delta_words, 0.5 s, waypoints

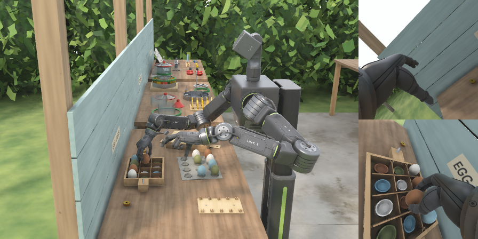R -170 800 1778, 0 100 0, -68 0 -73, 35, tips 13 15 104, 20 63 105, 5 63 105, -8 36 47, -18 35 42. L -16 561 1303, -57 82 4, 82 57 -5, 81, tips 13 11 103, 20 -89 104, 5 -90 105, -8 -34 56, -18 -32 50. Base. Camera 882, 0 32 95, 100 0 0

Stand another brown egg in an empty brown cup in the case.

R left 1 down 22 near 2 tipaway 0 close 15t501515497i499493499m500492498r500499500l501499501 L right 0 tipaway 0t500500500i500500500m500500500r500500500l501500500 B500500500
